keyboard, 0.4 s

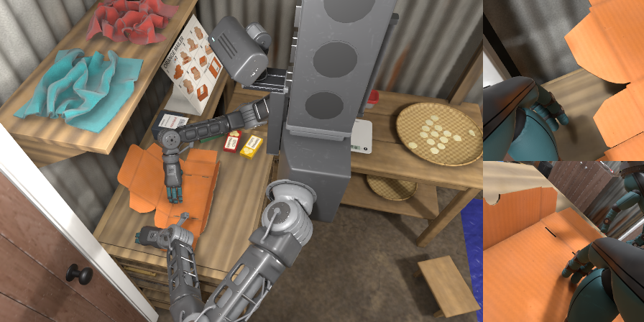R -265 1187 748, 0 100 0, 6 0 -100, 83, tips 15 -2 125, 21 96 125, 4 96 125, -12 97 121. L -326 1164 536, -9 96 26, 98 14 -17, 51, tips 15 -14 124, 21 -80 125, 4 -80 125, -12 -81 122. Base. Camera 1216, -1 80 60, 100 2 0

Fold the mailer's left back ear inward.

R> d46 r4 w26 e14
